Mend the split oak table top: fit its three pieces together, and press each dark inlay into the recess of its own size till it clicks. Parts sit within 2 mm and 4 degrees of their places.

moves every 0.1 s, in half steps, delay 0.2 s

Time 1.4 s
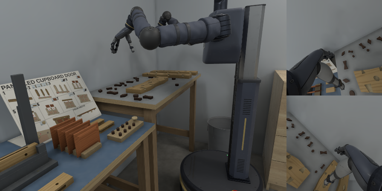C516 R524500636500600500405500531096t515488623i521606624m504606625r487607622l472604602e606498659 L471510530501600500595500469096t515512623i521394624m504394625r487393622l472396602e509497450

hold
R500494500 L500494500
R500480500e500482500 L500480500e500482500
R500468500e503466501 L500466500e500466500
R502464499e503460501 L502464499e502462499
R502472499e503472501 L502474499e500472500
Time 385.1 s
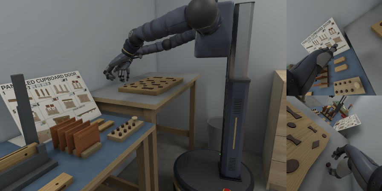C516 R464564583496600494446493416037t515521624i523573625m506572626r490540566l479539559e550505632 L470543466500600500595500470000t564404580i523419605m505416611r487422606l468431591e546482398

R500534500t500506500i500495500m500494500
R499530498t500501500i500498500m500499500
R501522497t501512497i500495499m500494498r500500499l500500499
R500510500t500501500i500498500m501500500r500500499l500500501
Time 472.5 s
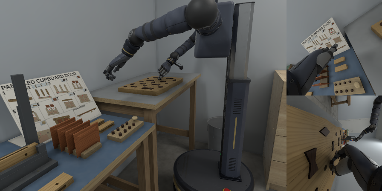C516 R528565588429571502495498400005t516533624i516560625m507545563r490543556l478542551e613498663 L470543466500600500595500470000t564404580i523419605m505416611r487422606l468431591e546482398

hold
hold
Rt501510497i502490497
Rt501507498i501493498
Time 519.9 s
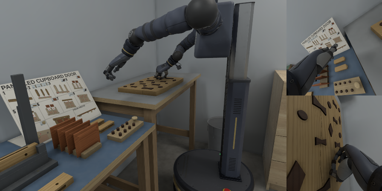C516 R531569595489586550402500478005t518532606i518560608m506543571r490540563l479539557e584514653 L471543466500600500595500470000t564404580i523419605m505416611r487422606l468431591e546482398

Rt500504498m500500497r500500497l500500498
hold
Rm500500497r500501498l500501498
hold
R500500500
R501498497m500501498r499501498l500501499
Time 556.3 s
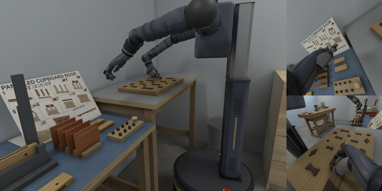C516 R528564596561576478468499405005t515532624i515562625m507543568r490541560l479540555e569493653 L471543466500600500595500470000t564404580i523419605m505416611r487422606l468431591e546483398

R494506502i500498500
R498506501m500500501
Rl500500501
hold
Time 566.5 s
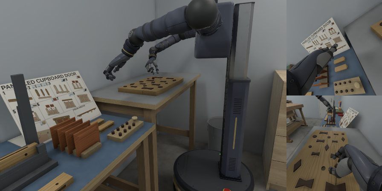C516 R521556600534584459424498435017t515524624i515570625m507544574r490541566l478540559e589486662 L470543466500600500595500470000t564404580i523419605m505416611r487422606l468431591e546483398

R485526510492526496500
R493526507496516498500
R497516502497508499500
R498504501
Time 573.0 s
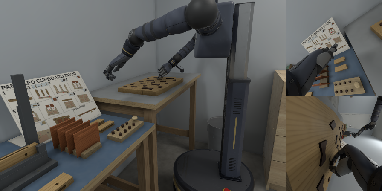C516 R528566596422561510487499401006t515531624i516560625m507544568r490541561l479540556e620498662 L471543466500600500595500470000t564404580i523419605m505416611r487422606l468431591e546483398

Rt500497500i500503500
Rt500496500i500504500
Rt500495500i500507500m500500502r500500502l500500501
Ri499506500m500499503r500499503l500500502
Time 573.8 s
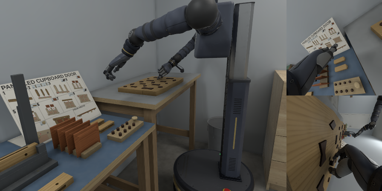C516 R528566596422561510487499401017t515524624i515569625m507543572r490540564l478540558e620498662 L471543466500600500595500470000t564404580i523419605m505416611r487422606l468431591e546483398

Rl501500501
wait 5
Li500499501
Lt499499499i500489506m500495504r500498501
Lt496496497i501468508m500475509r499486507l499495503
Lt495495496i503451498m500449502r498462507l497479508
Lt496495496i503458491m500445490r497445495l494462505
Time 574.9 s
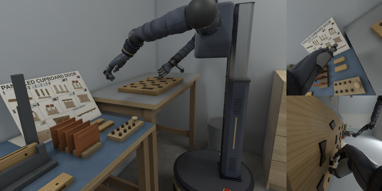C516 R528566596422561510487499401018t515524624i515570625m507543574r490540566l479540559e620498662 L471543466500600500595500470000t564403579i523412610m504412614r487420607l468431591e546483398

Lt496496497i502473486m500463485r497453486l493455490
Lt496497499i501487490m500482487r498476487l496473490
Lt496499501i500497496m500496496r499493493
Lt499503505i501505505m500514511r500501500l500498498
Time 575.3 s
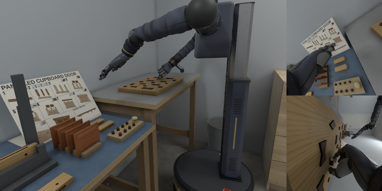C516 R528566596422561510487499401018t515524624i515570625m507543574r490540566l479540559e620498662 L471543466500600500595500470026t558397575i527361601m504352607r483360603l461385592e546483398

Lt497510512i502514512m500566521r502535519l501512508
Lt490516515i502525518m501603489r506587509l507550515
Lt480520514m501586450r507597464l515578488
Lt481513508m501540442r505561439l515564460
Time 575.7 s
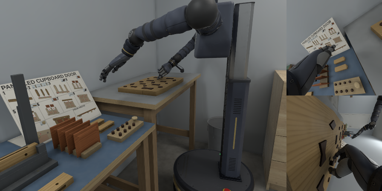C516 R528566596422561510487499401018t515524624i515570625m507543574r490540566l479540559e620498662 L471543466500600500595500470006t554403584i528368608m504396626r484381615l462389595e546483398

Lt489509504i500506504l512527453
Lt495503499i500506503
Lt500503500m500500497
R500500500501500497500 L503500505t500502500r500500499
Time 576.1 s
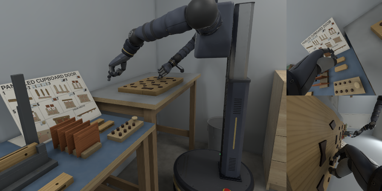C516 R528566596422561510487499401018t515524624i515570625m507543574r490540566l479540559e620498662 L471543466500600500595500470000t533420595i529386620m505460566r490463561l478463559e546483398

R499498498499500491500 L514502522500502500500l500500499
R497496499497502485500 L525504541499504498500
R496496501497504478500 L533506555498506497500
R496494501497504473500 L537506564
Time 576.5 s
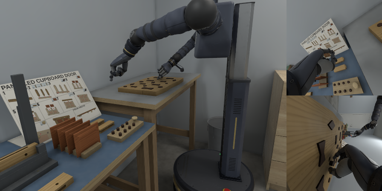C516 R528566595425565510486499401018t515524624i515570625m507543574r490540566l479540559e618497663 L473544469500600500595500469000t533422595i529390621m505460564r490463559l478463555e546483399

R496494501495502470500 L539508567499506498500
R494494502494504466500e442448502 L542508568499506496500
R492492503494504461500 L543508570499506496500
R494494502492504462500e446456495 L543508570499506498500
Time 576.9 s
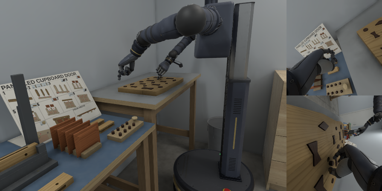C516 R527565596440579509484499401018t515524624i515570625m507543574r490540566l479540559e609488664 L481545483502600499594498465000t533422595i529390621m505460564r490463559l478463555e539487402

R492494503492506462500e470486494 L543508570498506497500
R494494499492506462500e471506495 L544506571498506497500
R493494500492504462500 L544506571499508498500
R494496502490504463500 L542508571499508498500
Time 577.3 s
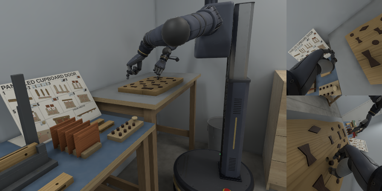C516 R527565596465593506480499402018t515524624i515570625m507543574r490540566l479540559e598480664 L491547499504600498592495461000t533422595i529390621m505460564r490463559l478463555e529494409

R493498500490504463500 L542510571499506496500e447532568
R493498500492504462500 L543508570499506496500
R491500501490506463500 L543508570498506497500
R491500501490506463500 L544508571498506497500
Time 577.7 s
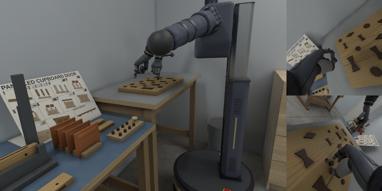C516 R526564596493600501477499403018t515524624i515570625m507543574r490540566l479540559e590480662 L500549515506600496590493457000t533422595i529390621m505460564r490463559l478463555e517502422

R494500502490504463500 L544508571498506497500
R494502502490504463500 L542508571499506498500
R494504502490504463500e456510481 L542508571499506498500e474522591
R492504503489504464500 L544508571498506497500e478518594
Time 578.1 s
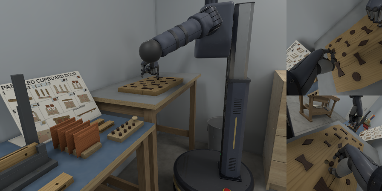C516 R526564596521598493473499404018t515524624i515570625m507543574r490540566l479540559e581483659 L510551530508599494588490453000t533422595i529390621m505460564r490463559l478463555e508510441

R492504503490504466500 L543508570498506497500e487520593
R494504502491504468500 L543512570499506498500e493522588
R496504501491504472500e477534484 L541522566499506498500
R497504502494504476500 L537532560499506498500
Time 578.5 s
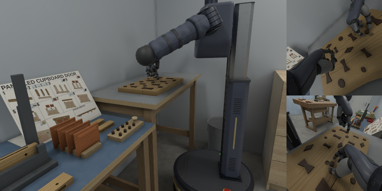C516 R525564596545588484470498405018t515524624i515570625m507543574r490540566l479540559e572486655 L520552546510599493585488449000t533422595i529390621m505460564r490463559l478463555e504515461

R498504501495502482500 L525536538
R497502499497500488500 L512532518502502499500
R499500498497500492500 L503518505
hold
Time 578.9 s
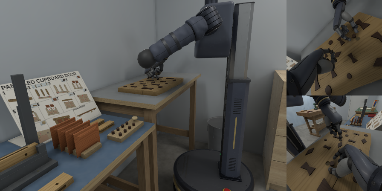C516 R525565596559578479468499405018t515524624i515570625m507543574r490540566l479540559e567492652 L526559557511599491583486446000t533422595i529390621m505460564r490463559l478463554e505520476

L500500500500500500500
hold
hold
hold
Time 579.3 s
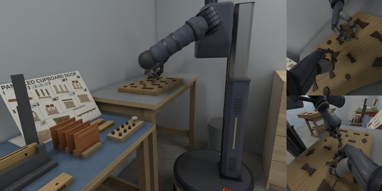C516 R525565596561576478468499405018t515524624i515570625m507543574r490540566l479540559e566493651 L527561557511599491583486446000t533422595i529390621m505460564r490463559l478463554e506521476

L501506497
L501512497
L500512500
L500510500
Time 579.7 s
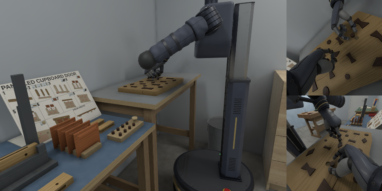C516 R525565596561576478468499405018t515524624i515570625m507543574r490540566l479540559e566493651 L527562557511599491583486446000t533422595i529390621m505460564r490463559l478463554e506522476

L500508500
L500506500
hold
hold
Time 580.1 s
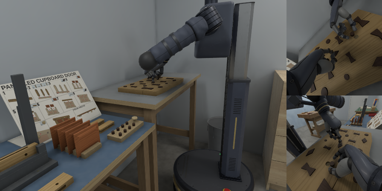C516 R525565596561576478468499405018t515524624i515570625m507543574r490540566l479540559e566493651 L526564557511599492583486446000t533422595i529390621m505460564r490463559l478463554e506523475

hold
L500504500
L500506500
L502508499
L502510499
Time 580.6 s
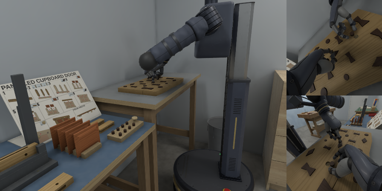C516 R525565596561576478468499405018t515524624i515570625m507543574r490540566l479540559e566493651 L527564557511599492583487446000t533422595i529390621m505460564r490463559l478463554e506523475

hold
L499508498
hold
hold
L500512500
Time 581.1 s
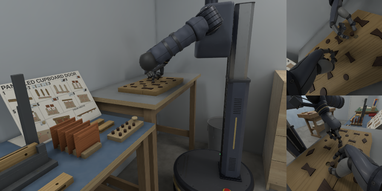C516 R525565596561576478468499405018t515524624i515570625m507543574r490540566l479540559e566493651 L527565557510599493583488446000t533422595i529390621m505460564r490463559l478463554e507523475

L500516500i501501501
L499518498
L497520499
L497520499
hold
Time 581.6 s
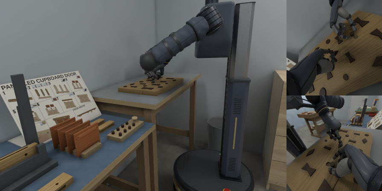C516 R525565596561577478468499405018t515524624i515570625m507543574r490540566l479540559e566493651 L527565557508599494583490446000t533422595i528390621m505460564r490463559l478463554e507524474

hold
L498520497
L498520494i502500500
hold
R497502502 Li502501500
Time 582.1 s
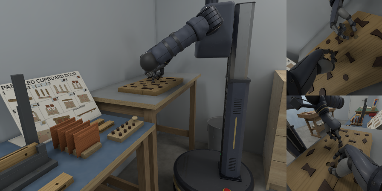C516 R525565596561577478468499405018t515524624i515570625m507543574r490540566l479540559e566493651 L527565557508600495583491446000t533422595i528390622m505460564r490463559l478463554e507524474

hold
Li501502501
hold
Li501503501
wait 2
L499522498
L499526496i500503501
L499530496
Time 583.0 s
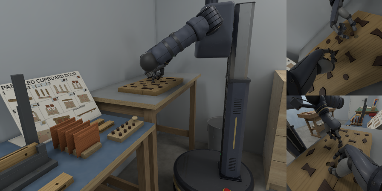C516 R525565596561577478468499405018t515524624i515570625m507543574r490540566l479540559e566493651 L527565557508600495583491445000t533422595i529389621m505460564r490463559l478463554e507524473

L499532496i500504502
L497534495
L497536495
Li500506503
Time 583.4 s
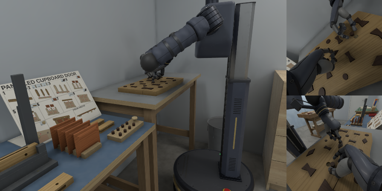C516 R525565596560577478468499405018t515524624i515570625m507543574r490540566l479540559e566493651 L527566557506600497583493445000t533422595i529388620m505460564r490463559l478463554e508525473

Li500507503
hold
hold
L494526499i500508503
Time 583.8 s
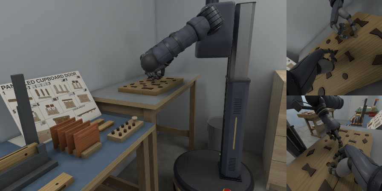C516 R526565596560577478468499405018t515524624i515570625m507543574r490540566l479540559e566493651 L527566556505600498583495445000t533422595i529387621m505460564r490463559l478463554e508525472

L494518499
L494510502i500508503e493490514
L497502502
L498496501i500507502
L500488500
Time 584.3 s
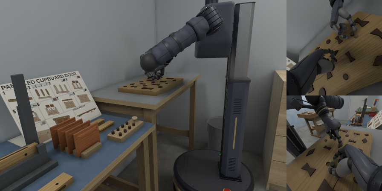C516 R525565596561577478468499405018t515524624i515570625m507543574r490540566l479540559e566493651 L527565557507600496583492445000t533422595i529390622m505460564r490463559l478463554e507524473

L504478499493504493500
L509470496493506490500i500499499
L518466491491510487500i500495498
L526464488488514486500i500494498
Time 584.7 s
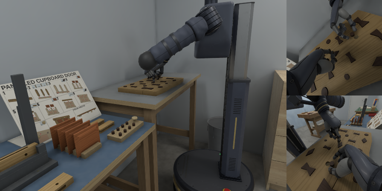C516 R525565596561576478468499405018t515524624i515570625m507543574r490540566l479540559e566493651 L527563557511599492582486445000t533422595i529396623m505460564r490463559l478463554e506522475

L531470485487516484500
L532478484490516485500
L526488485492512488500
L516498492493508493500
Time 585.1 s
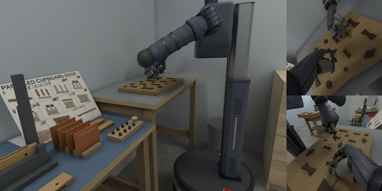C516 R525565596561576478468499405018t515524624i515570625m507543574r490540566l479540559e566493651 L532555554520596483575474439000t533422595i529391621m505460564r490463559l478463554e504519477

L508502497495504496500
hold
L500500500
hold
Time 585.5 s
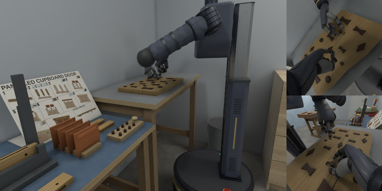C516 R525565596561576478468499405018t515524624i515570625m507543574r490540566l479540559e566493651 L537554552525594476569466436000t533422595i529390621m505460564r490463559l478463554e504519478

Li492510504m500503507
Li492523505m501499512
Li495523504m501498513
Li501519503m500496514
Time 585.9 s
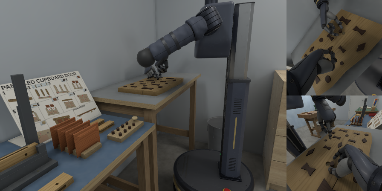C516 R525565596561576478468499405018t515524624i515570625m507543574r490540566l479540559e566493651 L537553552525594476569466436000t533422595i524396624m505462568r490463559l478463554e504519478

Li501523498m499494514
Li501523497m499493513
Li500523496m500491513
Li499522493m500489513
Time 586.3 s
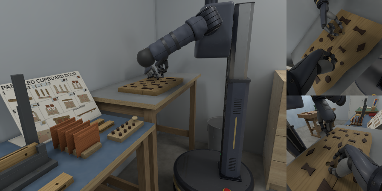C516 R525565596561576478468499405018t515524624i515570625m507543574r490540566l479540559e566493651 L537553552525594476569466436000t534424596i523424626m505456587r490463559l478463554e504519478

Li498521492m500488512
Li498521491m500486511
Li498520490m500484510
Li498518488m500483508
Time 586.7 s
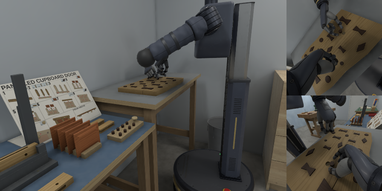C516 R525565596561576478468499405018t515524624i515570625m507543574r490540566l479540559e566493651 L537554552525594476569466436000t535426597i522444621m505442604r490463559l478463554e504519478

Li498518487m500482507
Li498516487m499481505
Li498512488m500480503
Li499509489m500479501
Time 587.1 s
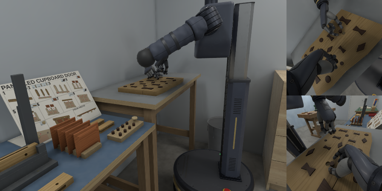C516 R525565596561576478468499405018t515524624i515570625m507543574r490540566l479540559e566493651 L537554552525594476569466436000t535426598i520459611m505420615r490463559l478463554e504519478

Li499509489m500478499
Li499508489m500479497
Li499508489m500484497
L500504500i499507489m500488498
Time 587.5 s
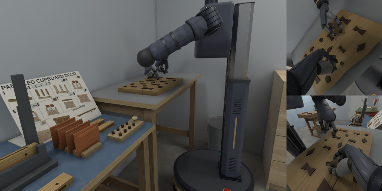C516 R525565596561576478468499405018t515524624i515570625m507543574r490540566l479540559e566493651 L537554552525594476569466436000t535427599i520463604m505392617r490463559l478463554e504519478

L500510500i499507489m500491499
L500512500i499507489m500493500
L500512500i499506488m500493500
L502512499i499506488m500493499
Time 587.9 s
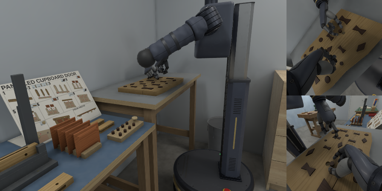C516 R525565596561576478468499405018t515524624i515570625m507543574r490540566l479540559e566493651 L537555552525594476569466436000t535427599i520464598m505375614r490463559l478463554e504519478

L502512499i499506488m500493498
L500510500i499506488m500493498
L499506498i499505488m500493498
Li499505488m500493498
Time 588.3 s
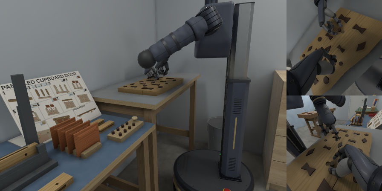C516 R525565596561576478468499405018t515524624i515570625m507543574r490540566l479540559e566493651 L537558552525594476569466436000t535427598i520464593m505366613r490463559l478463554e505520477

Li499505488m500493497
Li499504489m500493496
Li500500492m500493495
Li500499493m500493495
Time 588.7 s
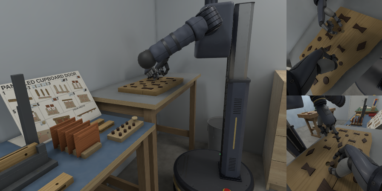C516 R525565596561576478468499405018t515524624i515570625m507543574r490540566l479540559e566493651 L537558552525594476569466436000t535424597i520467582m505356609r490463559l478463554e505521476

L498504501i500498494m500494495
L498508501i500497494
L498510501i500497494
L497510502i500497495
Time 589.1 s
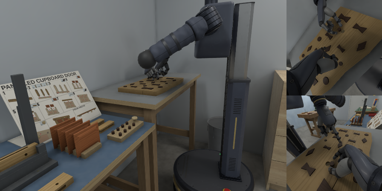C516 R525565596561576478468499405018t515524624i515570625m507543574r490540566l479540559e566493651 L536559552525594476569466436003t534424597i520465573m505347603r490463559l478463554e505521476

L497508502i500497495
Li500496495
L500502500
hold
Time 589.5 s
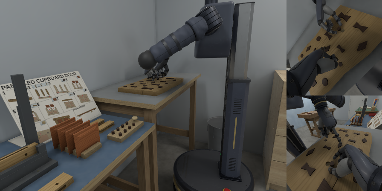C516 R525565596561576478468499405018t515524624i515570625m507543574r490540566l479540559e566493651 L536561552525594476569466436006t535424597i520461567m505347602r490463559l478463554e506522476

Li500499499
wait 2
L500502500
L500506500
L500508500e498498497
L500506500
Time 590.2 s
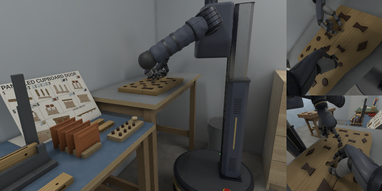C516 R525565596561576478468499405018t515524624i515570625m507543574r490540566l479540559e566493651 L536561552525594476569466436007t535424597i520458564m505347602r490463559l478463554e506522476

L500504500
L502506499m499500500
hold
Lm499501500
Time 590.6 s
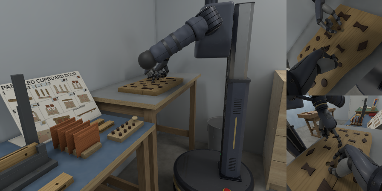C516 R525565596561576478468499405018t515524624i515570625m507543574r490540566l479540559e566493651 L536562552524594477569466436007t534424597i520458564m505346602r490463559l478463554e506522476

hold
Lm499502501
Lm499503503
Lm499503504
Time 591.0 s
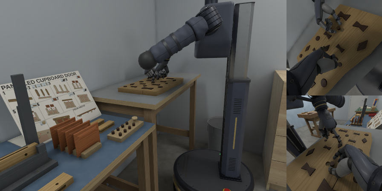C516 R525565596561576478468499405018t515524624i515570625m507543574r490540566l479540559e566493651 L536563552524594477569467436008t534424597i520458564m504346601r490463559l478463554e506522476

Lm500503505
L499504498m500506508
L499508498
L500512500
L502514499m500505505
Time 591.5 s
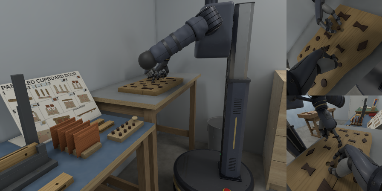C516 R525565596561576478468499405018t515524624i515570625m507543574r490540566l479540559e566493651 L536563552524594477569467435007t534424597i520458564m504347602r490463559l478463554e506522475

L501514497
Lm500503503
Lm500503502
hold
